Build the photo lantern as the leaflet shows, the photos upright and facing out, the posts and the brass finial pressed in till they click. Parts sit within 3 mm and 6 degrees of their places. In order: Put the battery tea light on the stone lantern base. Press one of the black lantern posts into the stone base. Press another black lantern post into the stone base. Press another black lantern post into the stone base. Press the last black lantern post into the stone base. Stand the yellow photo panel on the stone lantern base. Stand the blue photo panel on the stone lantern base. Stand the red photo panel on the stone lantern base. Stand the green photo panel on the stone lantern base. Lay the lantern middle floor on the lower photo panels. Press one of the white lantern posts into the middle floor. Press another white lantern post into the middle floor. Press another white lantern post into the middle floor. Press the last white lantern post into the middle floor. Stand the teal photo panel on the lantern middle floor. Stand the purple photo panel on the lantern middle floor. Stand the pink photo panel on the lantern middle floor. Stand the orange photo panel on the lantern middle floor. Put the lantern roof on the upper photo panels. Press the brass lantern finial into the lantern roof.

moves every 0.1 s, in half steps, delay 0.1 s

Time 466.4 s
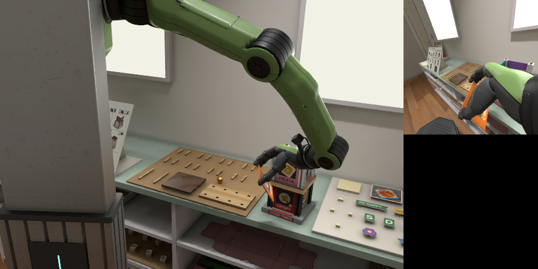C521 R545615481430571512506489599079t516500625i524590626m506597625r490541559e537529446

B500500491
R499498502
hold
R499498502
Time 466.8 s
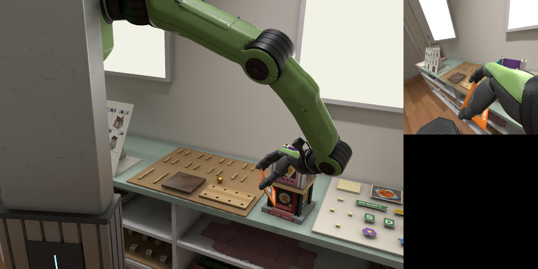C521 R546615477431571514510489599079t516500625i524590626m506597625r490541559e537529442

hold
hold
R497494528503506508500
R494490557505512521500
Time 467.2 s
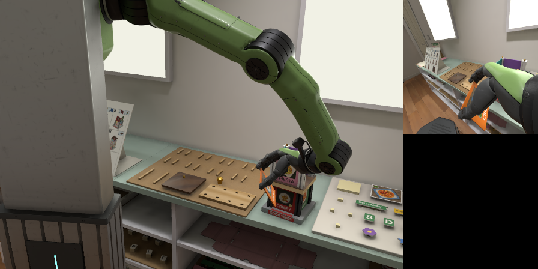C521 R546615478430570514510489599079t516500625i524590626m506597625r490541559e537530443

R491484589509518531500
R493480613512524539500
R498478624513528545500
R505478623515528546500
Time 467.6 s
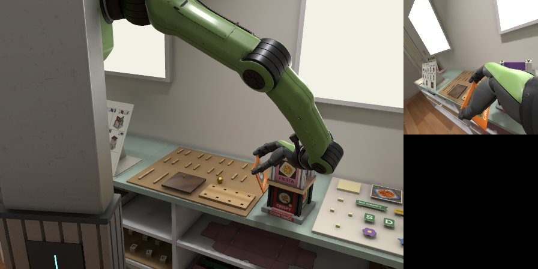C521 R544610499418549530527487595078t516500625i524590626m506597625r490541559e535539448

R526480614513530540500
R546482599512530530500t498506500
R554486567505524516500
R552490531500518504500
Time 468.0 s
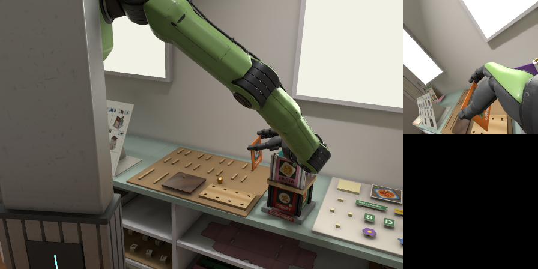C521 R550605522416523550549489587078t515500625i524590626m506597625r490541559e532549457

R547490499497510496500
R541486480496504494500
R541482471494502490500t501506501
R545480469491500487500
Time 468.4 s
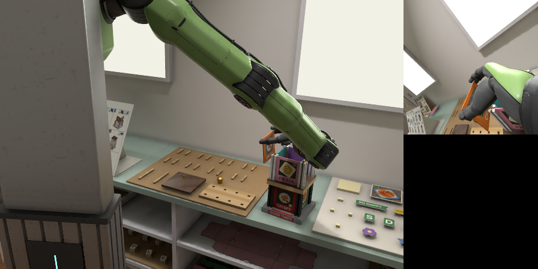C521 R560602522420526554554490584079t514500624i524590626m506597625r490541559e535547460

R547484468488500483500
R547488468486500479500
R546490471485500477500
R548488480483500476500
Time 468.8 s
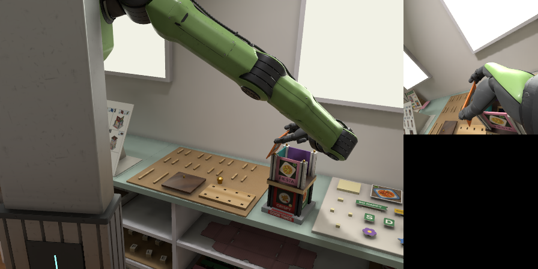C521 R570599515425542551553490585078t515500625i524590626m506597625r490541559e539541460

R563476500479500471500
R576466518477500466500
R566472520478500469500
R546486510483500476500
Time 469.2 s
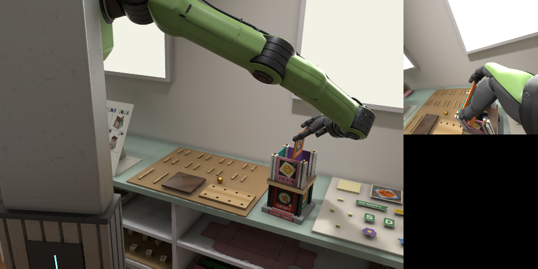C521 R584595516437565543551492586078t515500625i524590626m506597625r490541559e544529463

R523496503491500487500
R509500500496500494500
hold
hold
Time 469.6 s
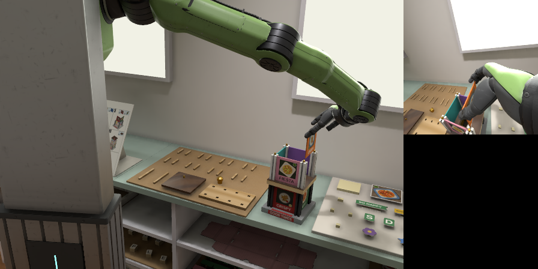C521 R589594516444573539550493586078t515500625i524590626m506597625r490541559e545527463

R500502500500502500500
R501502498
R499504497498500499500
R498504499
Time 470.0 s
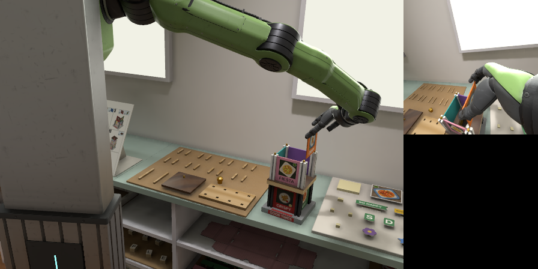C521 R589595516444573539551493586078t515500625i524590626m506597625r490541559e545527463

hold
R499502502
R500502500500500500500
R500500500
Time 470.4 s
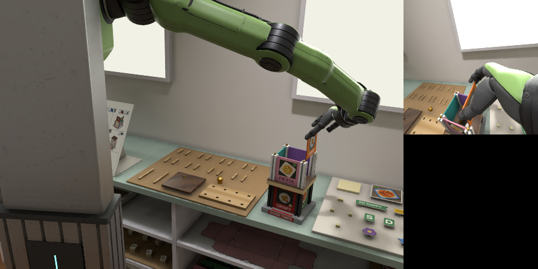C521 R589596516444573539551493586078t515500625i524590626m506597625r490541559e545527463

hold
hold
R496500503
hold
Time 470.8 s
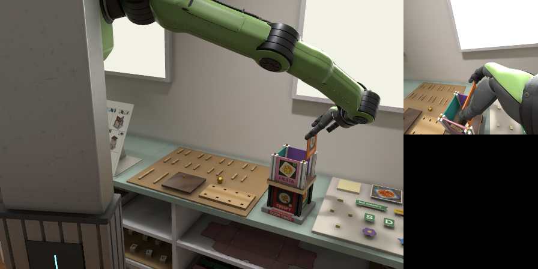C521 R589596516444573539551493586078t515500625i524590626m506597625r490541559e545527463

R496500503
R497500501
R498500499500500500500
hold
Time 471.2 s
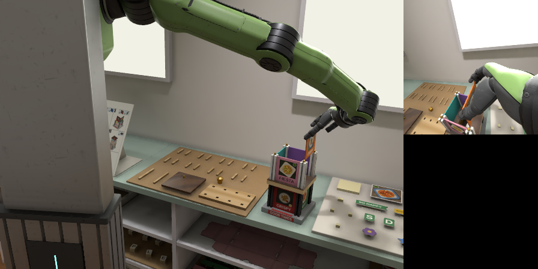C521 R589596516444573539550493586078t515500625i524590626m506597625r490541559e545527463

hold
hold
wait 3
R497502501
R497504501
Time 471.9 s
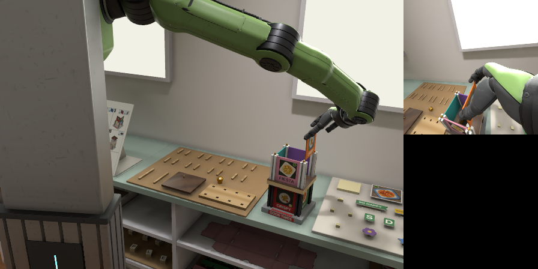C521 R589596516444573539550493586078t515500625i524590626m506597625r490541559e545527463

R497506501498500499500
R497506501
R496506503499500497500
R499506502499500497500
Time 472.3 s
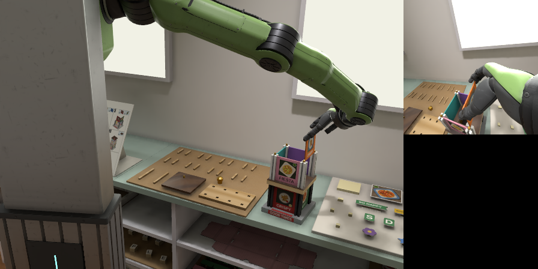C521 R588597516444574538551494586078t515500625i524590626m506597625r490541559e545527463

R503506499496500496500
R504506497496500496500
R504504497497500496500
R501502498
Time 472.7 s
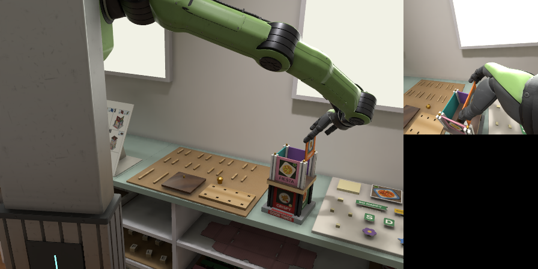C521 R589599516447576537550494586078t515500625i524590626m506597625r490541559e545527463

hold
hold
R500504500499500497500
R500512500498500495500
R497518501497500492500
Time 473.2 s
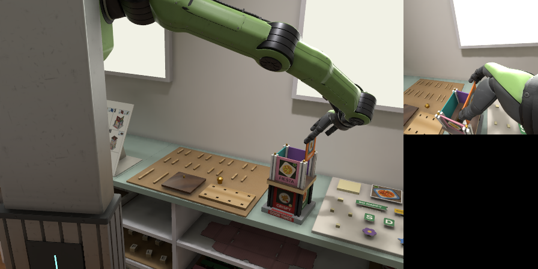C521 R589600516448577536550494586078t515500625i524590626m506597625r490541559e545527462

R497522501494500490500
R497528501490500488500
R496530503491500487500
R496530503491500487500
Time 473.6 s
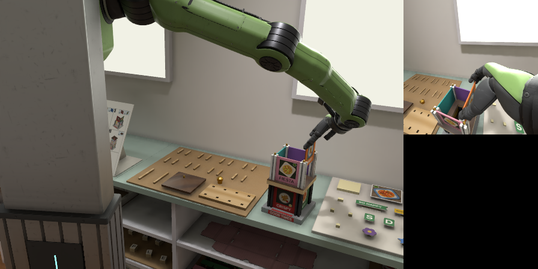C521 R589605516454583532550494586078t515500625i524590626m506597625r490541559e545526461

R499528502491500487500
R499524502491500487500
R497520501492500489500
R497514501495500493500
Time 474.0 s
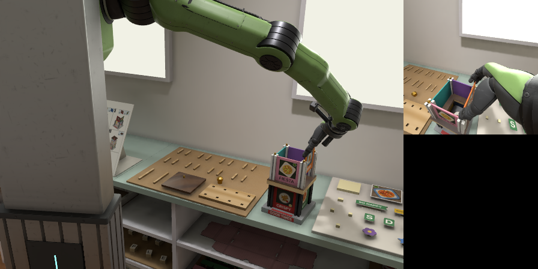C521 R588611516462589527549495587078t515500625i524590626m506597625r490541559e545526460

R500508500t500504500m500496500
R500504500499500497500t500501500m500499500
Rt500499500i500501500m500501500
Rt500498500i500503500m500502500
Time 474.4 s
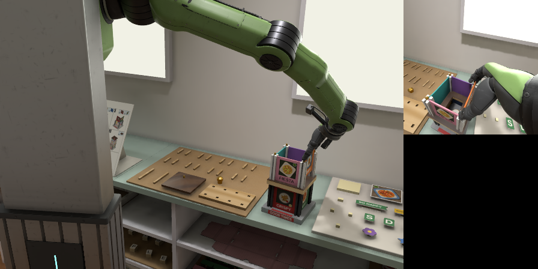C521 R588613516465590525549495587079t515499624i524590626m507597625r490541559e545526460

R500500500t500497500i500504500m500503500
Rt500496500i500505500m500504500
Rt500494500i500508500r500499503
Ri500507500m500501500r500499505
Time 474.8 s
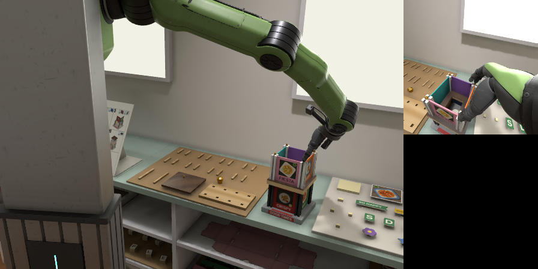C521 R589613516465590525549495587088t515495624i524595626m507601625r490541559e545526460

Rt500498500r500499505
Ri500501499r500500504
hold
hold
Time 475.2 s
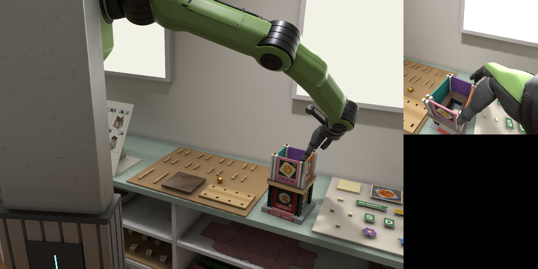C521 R589613516465590525549495587094t515492624i524600626m507602625r490540565e545526460

R500480500499496506500r500500501
R502464501499492511500
R502472501
hold
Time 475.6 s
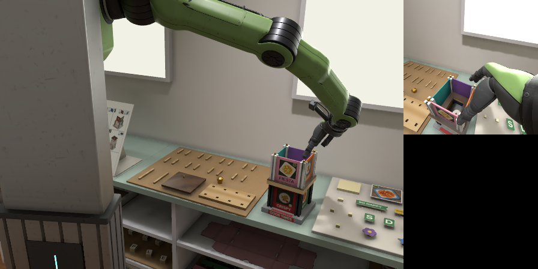C521 R589609516461589524547497588093t515492624i523597627m507602625r490540566e546524462

hold
hold
Rt500499500i500506498
Rt500493497i500515494m499505498r500500506
Rt500483492i499523489m499515493r499509529
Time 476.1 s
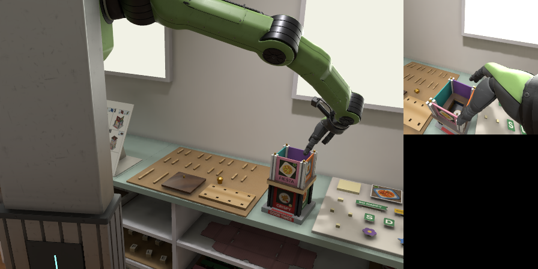C521 R589608516460588524546497589096t515489623i523600626m506603625r490540567e546523462

Rt501477486i498528483m498519490r497547548
Rt499480486i498522484m498519488r498575536
Rt497488490i499513489m499513491r499574510
Ri500505494m499510493
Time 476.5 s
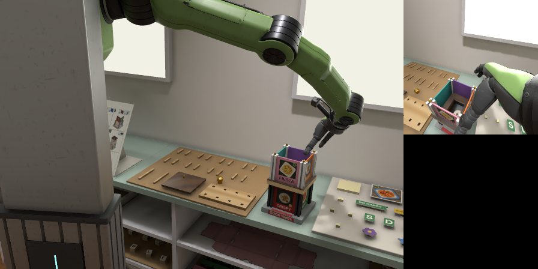C521 R589608516460588524546497589096t514465609i521628609m504625612r487608614e546523462

Rt498498498r500517493
Rm500503498r500510495
R504508496498506499500t502504504i500495504m500495504r500501502
R513524488496520500500
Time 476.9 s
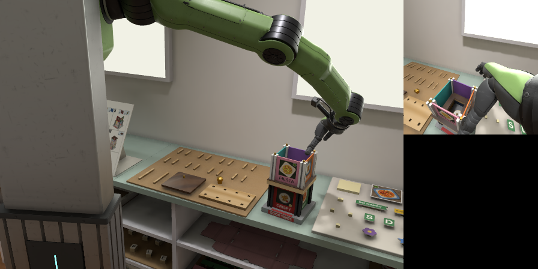C521 R589609516460589524548498588096t513465608i521629608m504629609r488628607e546523462

R518546478492534498500t502504504m500495505
R522566466487548495500t501502501i500501500m500499500
R515576461484554496500t500503502i500499501m500499500
R504576462485556495500t500501501i500501500m500499501
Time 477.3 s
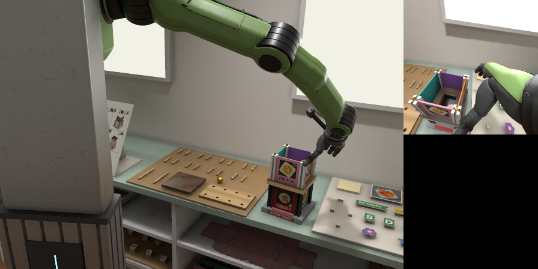C521 R593621510470591527573504568096t515469612i521626611m504625613r488625610e543528457

R493572465485554495500t500502500i500498501m500498501
R483564467485552495500t500499500i500498502m500500501
R473556469487552494500t500501501i500498501m500499500
R465552471489550495500t500503502i500498501
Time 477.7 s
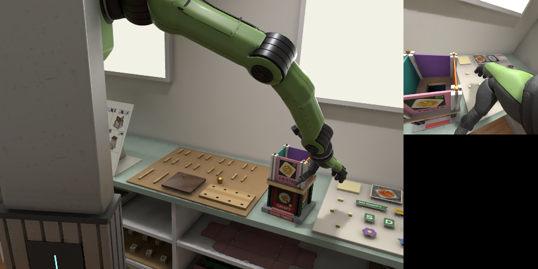C521 R591636503484595527594506534096t515470613i521623613m504624614r488625610e539533451

R459544475492550494500t500500499i500499500m500501500
R454538481494550495500t500499499i500501500m500501500
R447534489493548492500i500501500
R442530495492546494500
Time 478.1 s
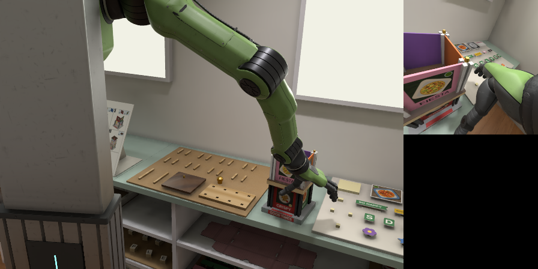C521 R583644499496596526600503502096t515470612i521623613m504624614r488625610e535538447

R435524501492544494500
R429522507491544496500
R421520514489546499500
R415516518488548501500
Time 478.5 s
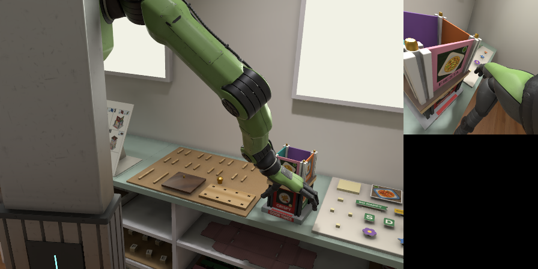C521 R567649500509598519594498465096t515470612i521623613m504624614r488625610e524554446

R407514525489550504500
R400514530490552506500
R393510536488554510500
R386508539487556512500
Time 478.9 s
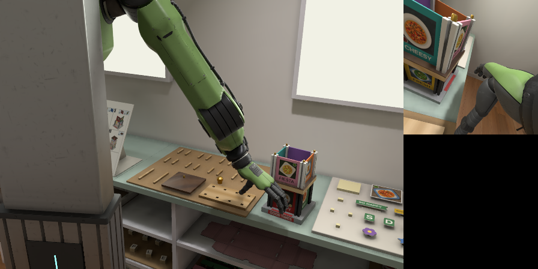C521 R546651505510599508574498432096t515470612i521623613m504624614r488625610e510569455

R393506538488550510500
R418504530489536508500
R449502517493522505500
R477502506496510503500
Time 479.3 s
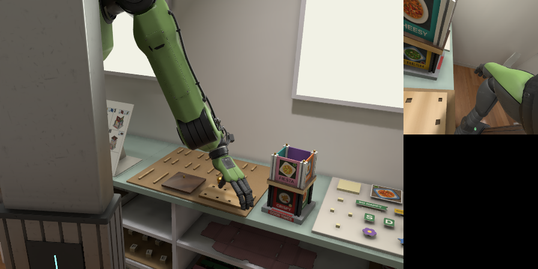C521 R529652511505600499552496415096t515470612i521623613m504624614r488625610e500578466

hold
hold
hold
hold
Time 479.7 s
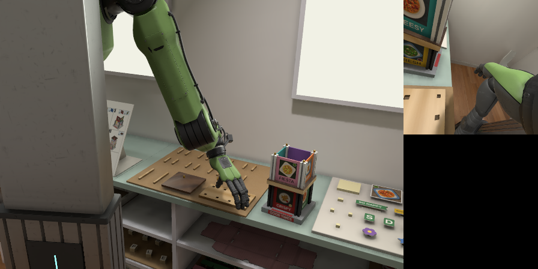C521 R528652511504600498551496414096t515470612i521623613m504624614r488625610e499578467

hold
R502500501
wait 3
R500500500 B500500503
B500500513
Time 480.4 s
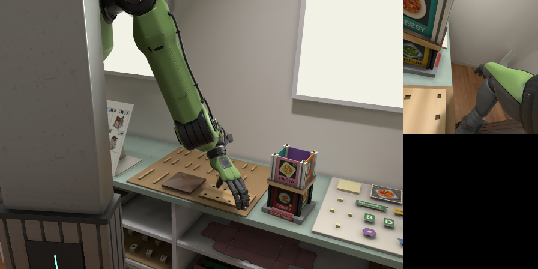C521 R528652511504600498551496414096t515470612i521623613m504624614r488625610e499578467

B500500527
R499500502 B500500542
B500500554
R498500503 B500500564
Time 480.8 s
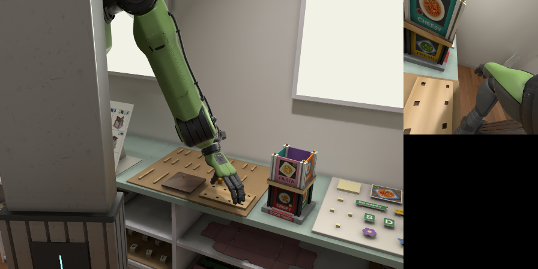C521 R522652523504600499560496420096t515470612i521623613m504624614r488625610e499578476

B500500570
B500500574
B500500575
B500500574
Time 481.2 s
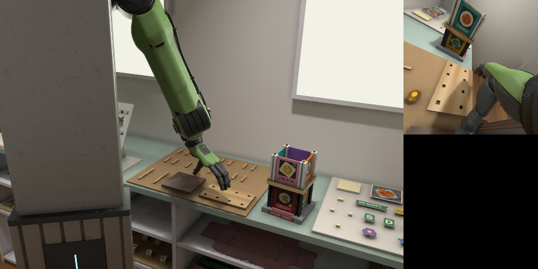C521 R508652543505600500576496435096t515470612i521623613m504624614r488625610e495578492

B500500569
B500500561
B500500550
B500500538
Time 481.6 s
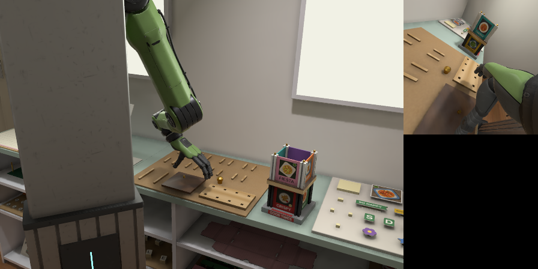C521 R494652557505600500586496449096t515470612i521623613m504624614r488625610e490578503

R502500499 B500500524
hold
R501500497
hold
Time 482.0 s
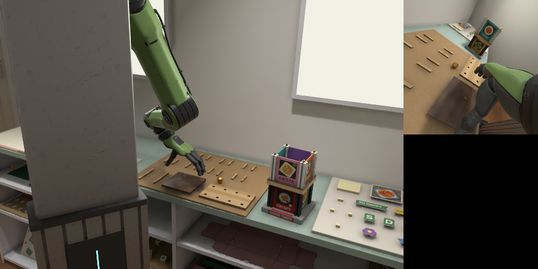C521 R488652560505600501589496454096t515470612i521623613m504624614r488625610e487578508

hold
hold
R498520504499500503500
R498540508500502504500
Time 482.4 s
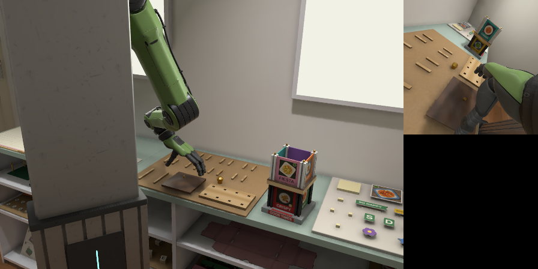C521 R488654561504600501589497454096t515470612i521623613m504624614r488625610e487579508

R500550507499502505500
R499550503499502505500
R498542501
R500528500500500504500
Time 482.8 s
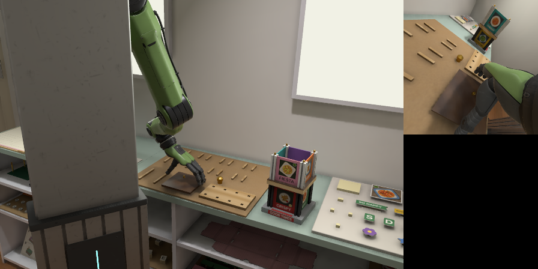C521 R488664562500600500588500452096t515470612i521623613m504624614r488625610e482580512

R500514500501500502500
hold
hold
Rt500503502i500495503m500495503r500495503
Rt500504503i500494504m500495504r500494504
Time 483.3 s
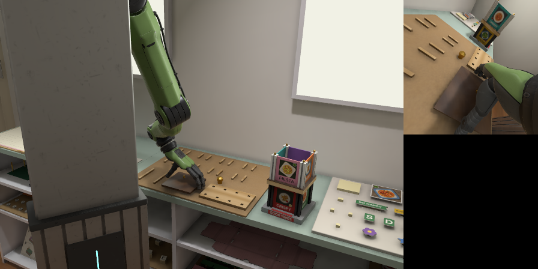C521 R488666562499600500588501452096t515470612i521623613m504624614r488624610e481580512

Ri500495504m500495504r500495504
Rt500503502i500496503m500495504r500496503
Ri500496503m500495503r500496503
Rt500502501i500495503m500494503r500495503
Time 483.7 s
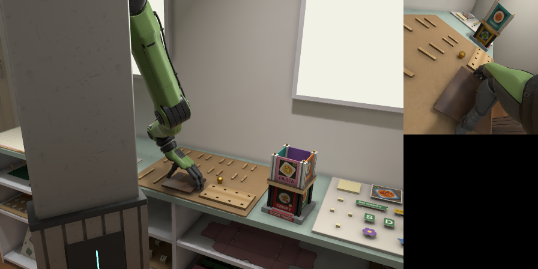C521 R488666562500600500588501452096t515475616i521617618m504617619r488618615e481580512

Rt500503502i500499500m500495503r500495503
Rt500504502i500501499m500495503r500495503
Rt500503501i500498501m500500499r500495503
Rt500506502i500495503m500499499r500499500
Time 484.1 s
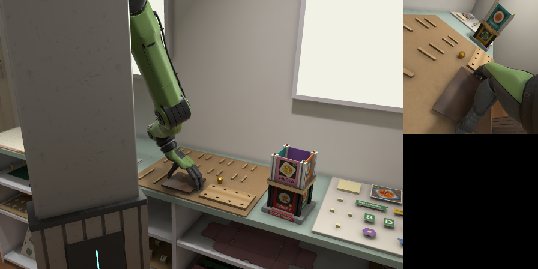C521 R488666562500600500588500453096t515477617i521616618m504613622r488613618e481580512

Rt500509503i500492504m500497500r500497501
Rt499508503i500493503
Rr500498501
Rt498507502r500497501
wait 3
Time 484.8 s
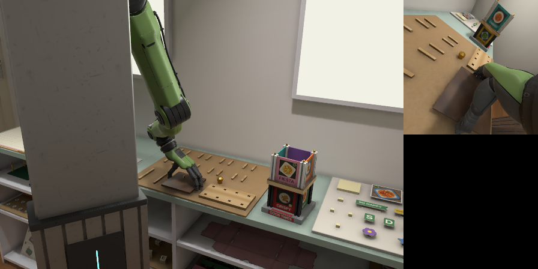C521 R488666562500600500588500452096t516479618i521615619m504614621r487614618e481580512

hold
hold
R497502499
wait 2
R497488499
R499470503501498497500
R502452518501494497500t497505502m500496501r501497501
R502438534499488498500
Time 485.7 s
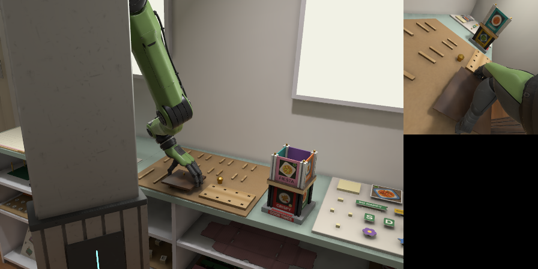C521 R488660563501600500589499454096t515479618i521614619m504614621r487614618e484580511

R503426559499480498500
R506420579497474499500
R507418592498470501500
R508420594498470501500
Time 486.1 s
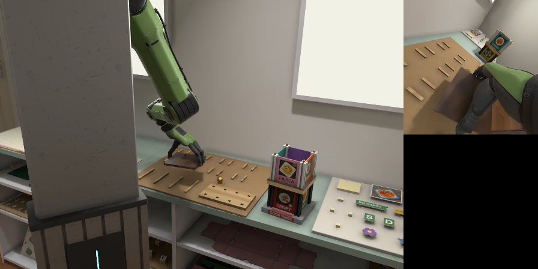C521 R489644578502600499596498471096t514478618i521614620m504613621r488613618e488576519

R507420592500470500500t500507502i499495502
R507420592500468500500
R507420592500468500500
R507420592499468498500
